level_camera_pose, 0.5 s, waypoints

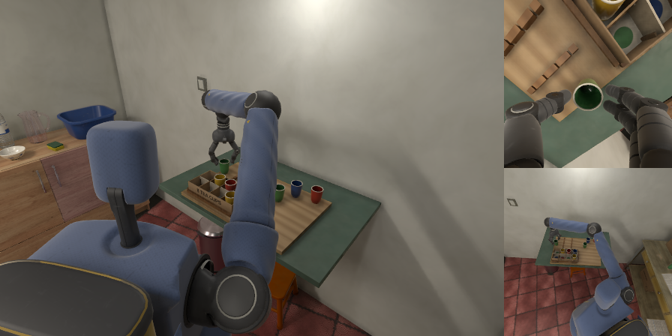R -128 705 1319, 0 100 0, -100 0 -9, 57, tips 0 -41 177, 15 39 178, -15 39 178. Camera 803, 1 49 87, 100 -2 0
R468676580500600500400500491057t500500500i500500500m500500500

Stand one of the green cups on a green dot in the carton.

R468676580500600500400500491044t500506500i500491500m500495500
